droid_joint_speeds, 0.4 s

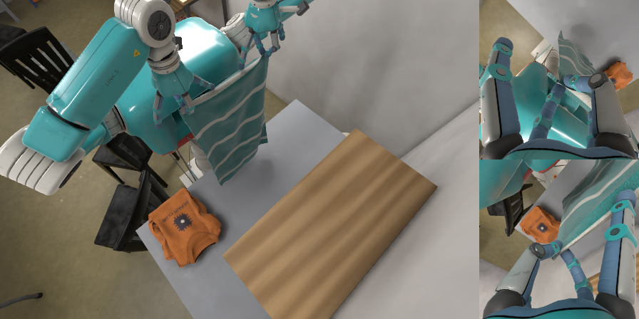R joints 125 45 -56 102 135 -108 97, 250 -74 516, 2 -2 -100, 100 4 2, 0, tips 0 -2 123, 85 0 118, 0 11 121, -75 0 122. L joints 123 68 -56 114 -38 110 92, 240 185 517, 2 -1 -100, 100 4 2, 1, tips 0 17 121, 76 0 122, 0 3 122, -76 0 122. Torso joints 472. Base. Camera 619 -172 949, -36 22 -90, 64 77 -7

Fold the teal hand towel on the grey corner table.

[0.02, 0.07, -0.04, 0.35, 0.01, 0.24, 0.16, 1.00, 0.000, 0.000, 0.000, 0.000, 0.000, 0.000, 0.000, 0.000, 0.000, 0.000, 0.000, 0.000, 0.02, 0.11, -0.01, 0.36, 0.02, -0.24, 0.12, 1.00, 0.000, 0.000, 0.000, 0.000, 0.000, 0.000, 0.000, 0.000, 0.000, 0.000, 0.000, 0.000, 0.001, 0.000, 0.000, 0.000]
